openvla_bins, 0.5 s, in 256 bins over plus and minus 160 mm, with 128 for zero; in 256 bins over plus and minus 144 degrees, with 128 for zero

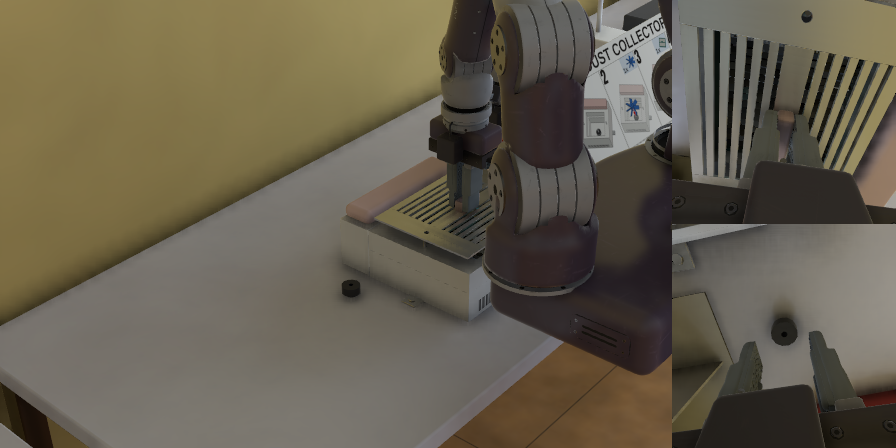R 274 -97 1837, 3 86 51, -73 -33 60, 44. L 186 -37 1625, 4 86 51, -73 -33 60, 13. Base. Camera 924, -4 -86 -51

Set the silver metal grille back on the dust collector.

128 128 127 128 128 128 119 128 134 131 128 128 128 0 128 128 128
